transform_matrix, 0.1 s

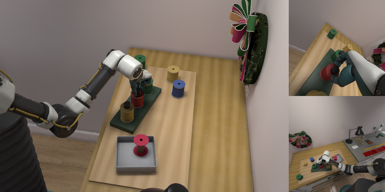R 584 -239 999, 1 -1 -100, 93 37 0, 36, tips 15 22 124, 24 72 125, 6 72 125, -10 40 66, -22 39 60. Base. Camera -198 -976 1945, 55 49 -67, 69 -73 3
matrix: -0.370 0.929 0.008 0.584 0.929 0.370 -0.014 -0.239 -0.016 0.002 -1.000 0.999; gripper: 0.036; thumb: 0.015 0.022 0.124; index: 0.024 0.072 0.125; middle: 0.006 0.072 0.125; ring: -0.010 0.040 0.066; little: -0.022 0.039 0.060
base: 0.000 0.000 0.000

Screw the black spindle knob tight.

matrix: -0.769 0.639 0.002 0.584 0.639 0.769 0.000 -0.239 -0.002 0.001 -1.000 0.999; index: 0.024 0.072 0.126; little: -0.021 0.039 0.060
